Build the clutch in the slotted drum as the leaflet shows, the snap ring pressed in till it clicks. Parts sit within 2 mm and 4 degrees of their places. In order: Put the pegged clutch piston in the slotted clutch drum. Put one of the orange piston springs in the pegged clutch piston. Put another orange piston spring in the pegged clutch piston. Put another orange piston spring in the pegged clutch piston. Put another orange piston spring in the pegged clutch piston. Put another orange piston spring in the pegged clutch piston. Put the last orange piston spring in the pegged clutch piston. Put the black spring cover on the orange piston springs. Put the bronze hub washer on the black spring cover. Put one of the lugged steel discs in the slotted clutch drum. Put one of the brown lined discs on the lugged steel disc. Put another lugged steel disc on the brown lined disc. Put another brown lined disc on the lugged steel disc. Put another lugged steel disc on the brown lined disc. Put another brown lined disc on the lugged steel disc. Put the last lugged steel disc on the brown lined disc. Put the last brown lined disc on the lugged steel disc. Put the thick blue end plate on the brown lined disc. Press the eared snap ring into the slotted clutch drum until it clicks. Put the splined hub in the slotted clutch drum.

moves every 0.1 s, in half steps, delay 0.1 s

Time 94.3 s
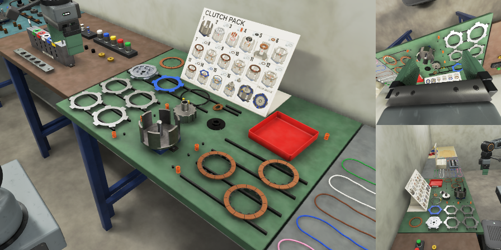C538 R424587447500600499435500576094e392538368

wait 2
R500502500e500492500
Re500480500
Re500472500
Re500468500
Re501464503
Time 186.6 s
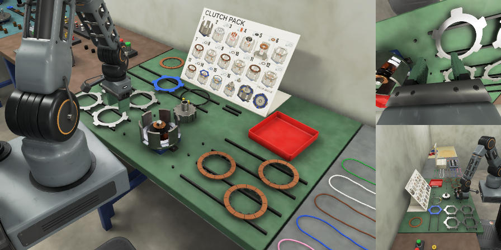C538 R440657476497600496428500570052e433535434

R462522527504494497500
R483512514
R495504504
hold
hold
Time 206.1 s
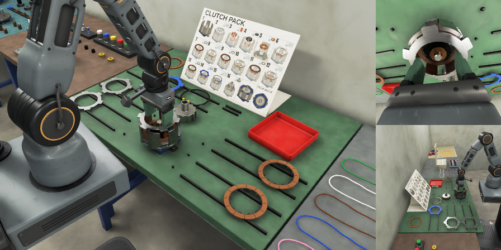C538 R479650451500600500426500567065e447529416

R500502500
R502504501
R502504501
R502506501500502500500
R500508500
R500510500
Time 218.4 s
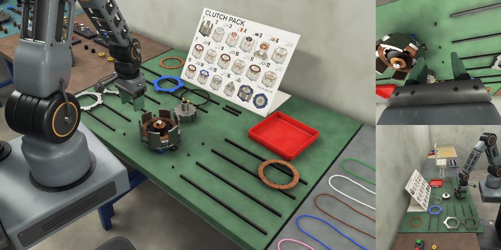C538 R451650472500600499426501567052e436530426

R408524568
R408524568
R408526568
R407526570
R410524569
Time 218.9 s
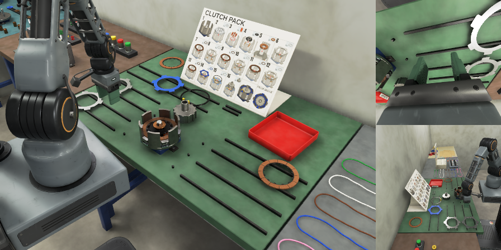C538 R427656490501600499426501567052e426538439

R410524569
R412524566
R419522561
R437518548
R459512532
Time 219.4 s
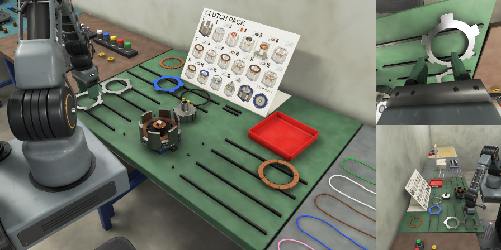C538 R407661505501600499426501567052e417547448

R480506516
hold
hold
hold
hold
R500518500
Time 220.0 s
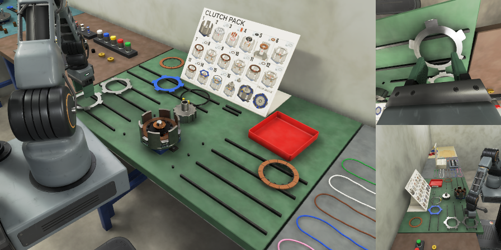C538 R403662507500600500426500567052e414550450

R498536499
R496542498
R499532497
R501520498502500501500
R500510500502500501519
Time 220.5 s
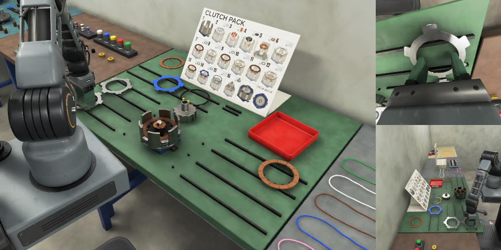C538 R403670507500600500426500567052e413554454

R500504500
R500502500
hold
hold
hold
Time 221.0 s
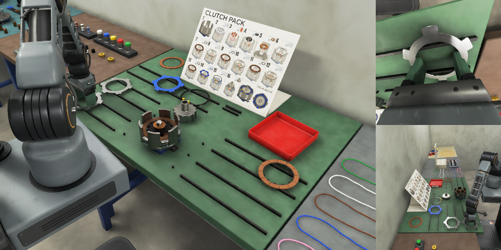C538 R403671507500600500426500567064e413555454

hold
hold
R501480498
R508462493
R534452475
R562458454
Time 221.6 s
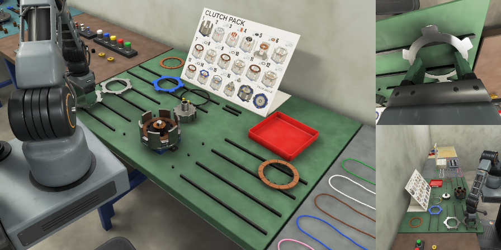C538 R404668507500600500426500567065e414553452

R580464441
R586470438
R588472434
R588472434
R588472434
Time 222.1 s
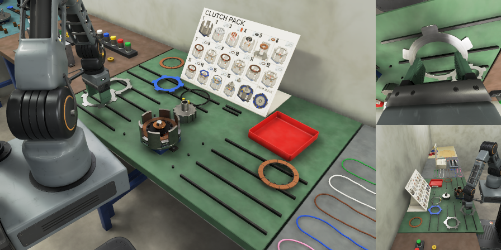C538 R426658490499600501426499567065e426538439

R587472436498502499500
R587472436
R590472435
R591476434
R591480434
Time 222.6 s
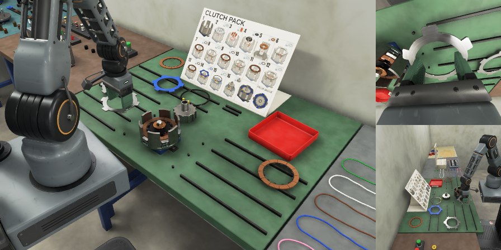C538 R449650473499600500426499568065e436530425

R590488435
R590496435
R587500436
R580502441
R561504456
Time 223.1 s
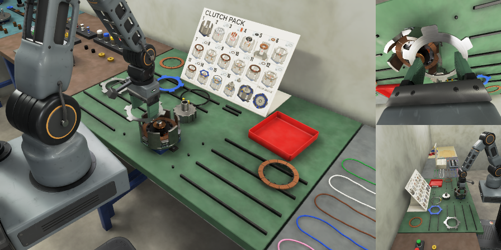C538 R471649457499600500426499568065e445528417

R540506472
R520506488
hold
hold
R500498500
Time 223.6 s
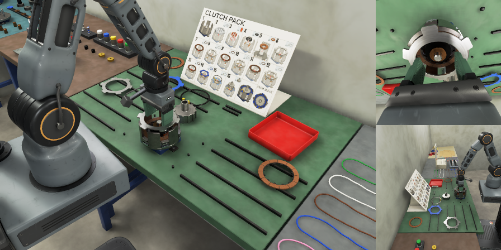C538 R478650451499600500426499568065e448529416

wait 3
R502500501
R502504501
R502506501
R502506501
R502506501
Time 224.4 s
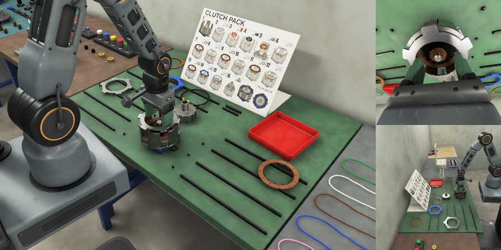C538 R479651452499600500426500568065e448529417

R502508501
R500510500
R500510500
R500510500
R500510500
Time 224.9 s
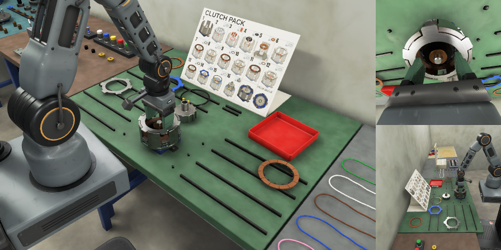C538 R479653452499600500426500568065e450531419

R500510500
R500510500
R500510500
R500510500
R500510500
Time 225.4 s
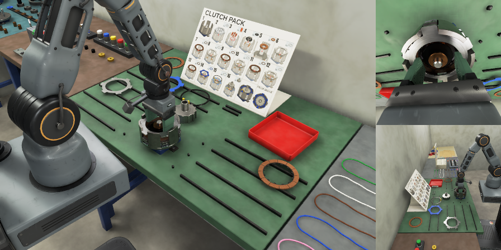C538 R479656452499600500426500568065e452532421

R500510500
R500506500
hold
R500500500500500500490
hold
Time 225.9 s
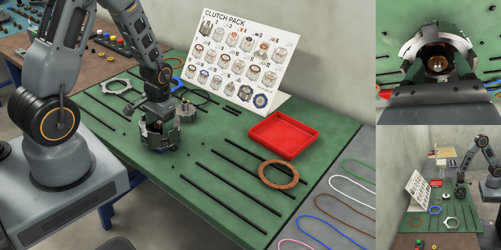C538 R479658452499600500426500568065e453533422

hold
hold
hold
hold
R501480498
R504460497500500500487
